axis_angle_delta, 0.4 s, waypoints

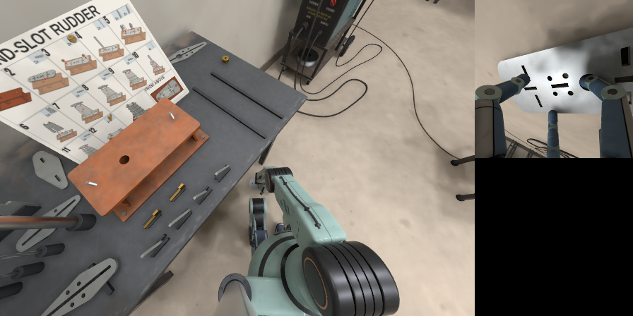R 361 -29 36, 11 -43 -90, 82 55 -16, 81, tips 0 -51 147, 41 24 148, -41 22 146. Base. Camera 78 213 1242, 37 2 -93, 5 -100 0

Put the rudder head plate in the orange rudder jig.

position: 0.2 0.1 0.4; rotation: 0.24 0.97 -0.07 7.3; gripper: 5.6; thumb: 0.0 0.6 -0.1; index: -1.0 -0.5 -0.3; middle: 0.9 -0.3 -0.1
base: 0.0 0.0 0.0
